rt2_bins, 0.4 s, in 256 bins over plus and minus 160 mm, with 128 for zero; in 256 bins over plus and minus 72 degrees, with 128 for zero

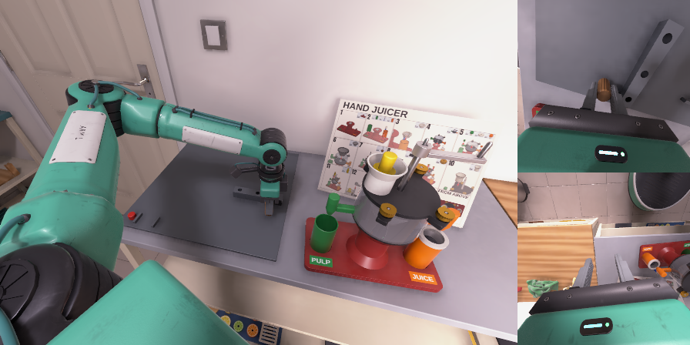R 545 -390 361, 0 0 -100, -50 87 0, 43. L 512 296 47, 0 0 -100, 85 53 0, 24. Base. Head 36 40. Camera 124 50 564, 62 45 -64, 59 -81 0

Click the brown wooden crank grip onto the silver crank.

0 128 128 128 128 128 128 156 128 129 197 129 129 127 220 128 128 128 128 128
